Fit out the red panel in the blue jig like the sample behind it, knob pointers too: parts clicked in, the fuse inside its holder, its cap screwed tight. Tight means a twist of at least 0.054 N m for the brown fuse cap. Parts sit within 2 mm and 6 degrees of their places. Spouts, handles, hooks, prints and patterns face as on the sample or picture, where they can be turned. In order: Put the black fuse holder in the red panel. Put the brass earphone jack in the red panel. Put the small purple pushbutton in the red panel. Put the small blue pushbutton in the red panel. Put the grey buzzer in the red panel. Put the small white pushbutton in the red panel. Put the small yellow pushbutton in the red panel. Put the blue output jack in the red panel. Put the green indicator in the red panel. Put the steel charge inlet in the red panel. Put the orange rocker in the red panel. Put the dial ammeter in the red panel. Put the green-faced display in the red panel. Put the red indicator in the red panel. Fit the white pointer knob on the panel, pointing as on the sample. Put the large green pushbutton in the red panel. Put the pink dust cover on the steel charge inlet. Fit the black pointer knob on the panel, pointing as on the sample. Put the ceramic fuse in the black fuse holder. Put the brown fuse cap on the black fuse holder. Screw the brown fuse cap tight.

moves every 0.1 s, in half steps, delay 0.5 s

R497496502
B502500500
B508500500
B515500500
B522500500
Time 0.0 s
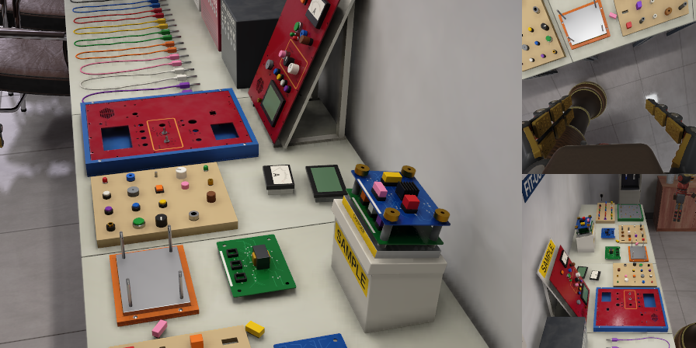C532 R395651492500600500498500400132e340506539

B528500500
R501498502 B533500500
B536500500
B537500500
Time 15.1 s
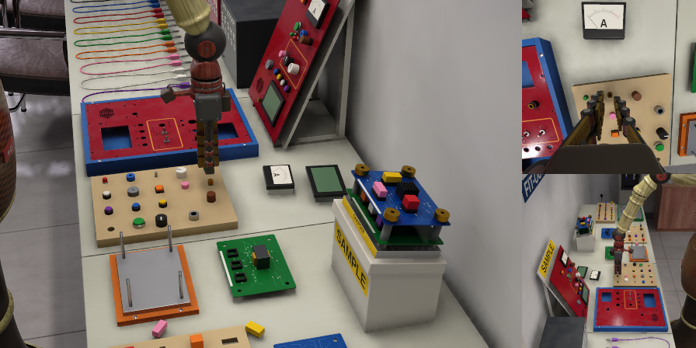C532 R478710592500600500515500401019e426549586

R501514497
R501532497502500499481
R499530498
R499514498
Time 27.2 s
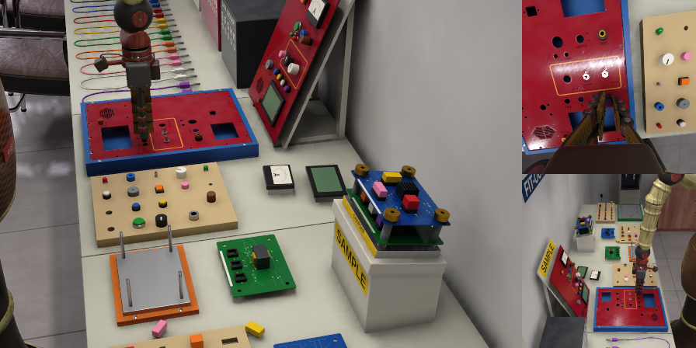C532 R437708629501600500515500401015e414537616

R498514497
R498518497
R499510498
hold
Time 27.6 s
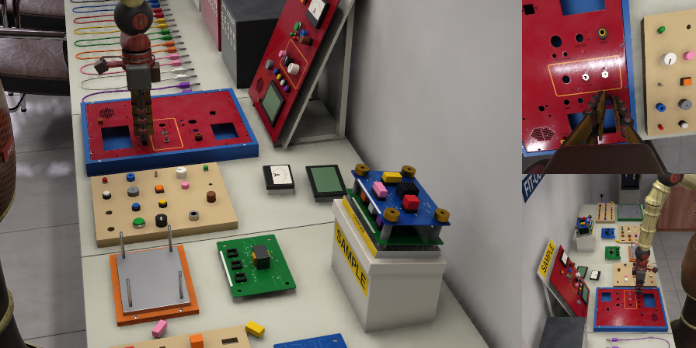C532 R438710629501600500515500401015e415539617

hold
hold
R499504498
R499512498
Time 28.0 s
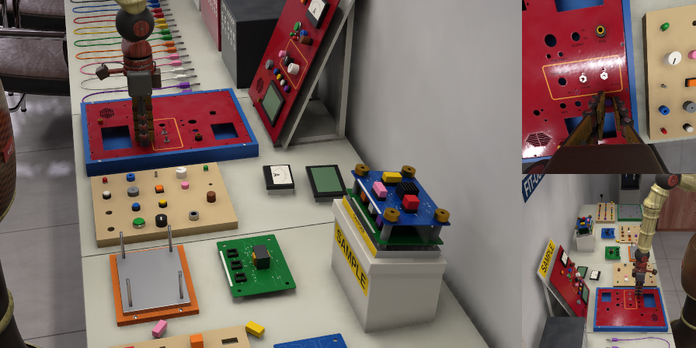C532 R438714629500600500515500401015e417542618

R499522498
R499530498
R499530498
hold
R499518498
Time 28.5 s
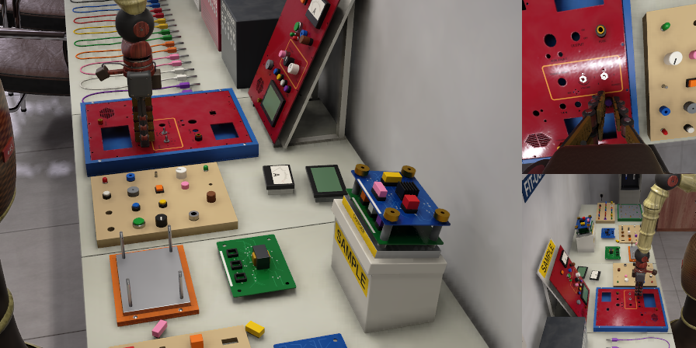C532 R438714629501600500515500401015e417543618

R499506498
R497498499
R497492499
R496490498
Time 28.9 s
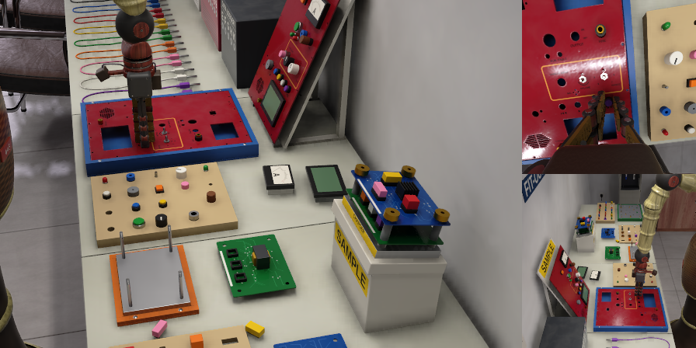C532 R438714629501600500514500401015e418544618

hold
hold
hold
hold
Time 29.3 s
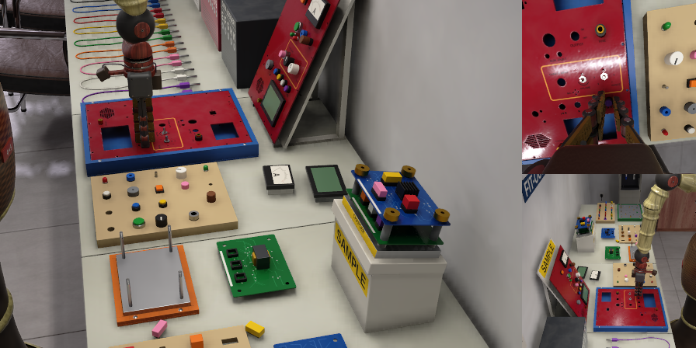C532 R438714629500600500514500401015e417543618

R499494498
R499494498500500500510
R499494498500500500507
hold
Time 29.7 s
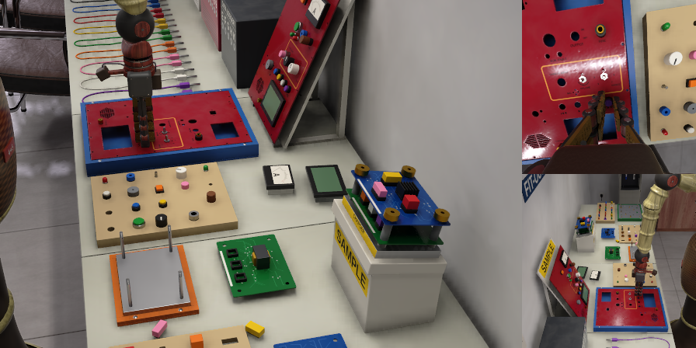C532 R438714629501600500514500401015e417543618

hold
hold
hold
R496494498
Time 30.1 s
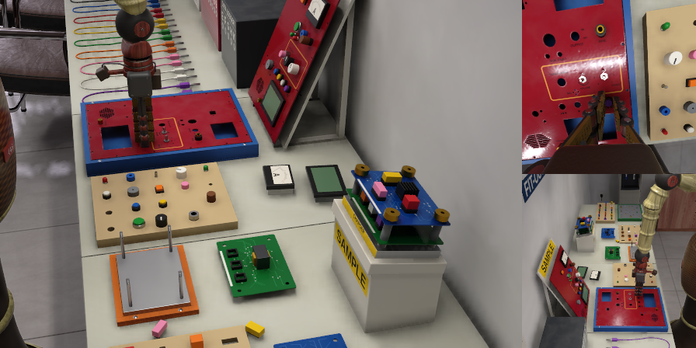C532 R438714629501600499514499401015e417543618

R498482497
R499470491500498500500
R500466464500492500500
R499470433500486500503
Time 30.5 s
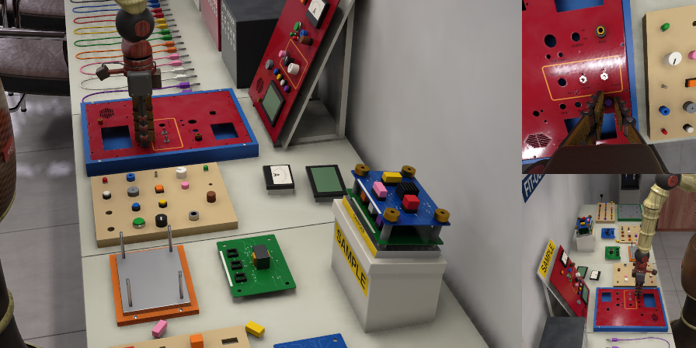C532 R438713629501600500514500401022e417542618

R501480412500482500500
R502492402500480500500
R502498400500480500500
R502500400500480500500
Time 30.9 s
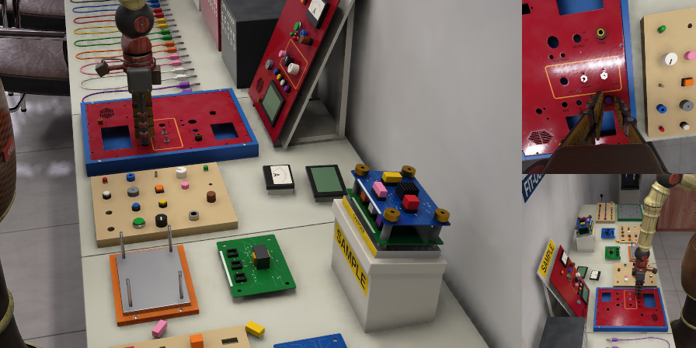C532 R438709627501600500516500401022e415538615

R502498400500478500500
R499498399500478500500
R502496400500480500500
R502498402500480500500
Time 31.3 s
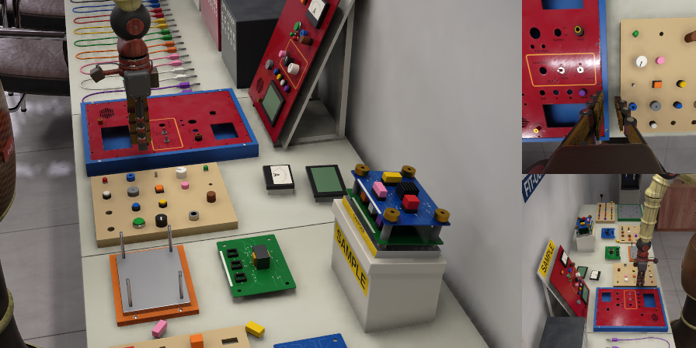C532 R439706608501600500529500404024e419535599

R502508414500482500500
R502516431500486500500
R502520460500492500500
R500522483500496500500
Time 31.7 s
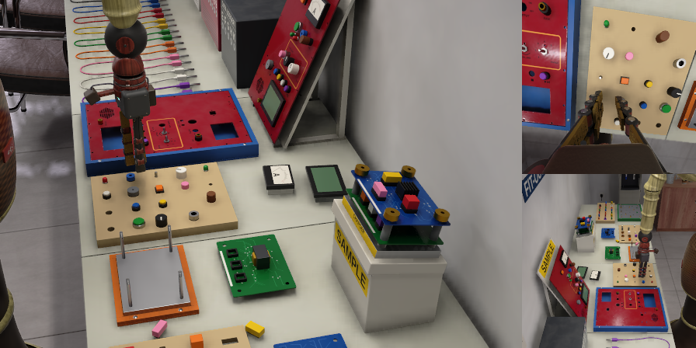C532 R440707586501600500544500410025e422534582

R498514497
hold
R497496499
hold
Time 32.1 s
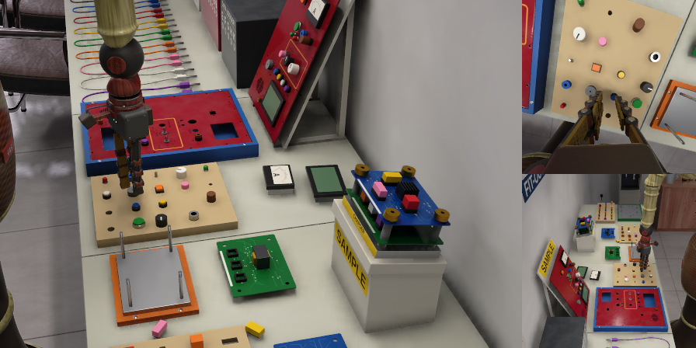C532 R440709569501600500554500416025e424537569

hold
R499516498
R500530500499500498475
R498528501
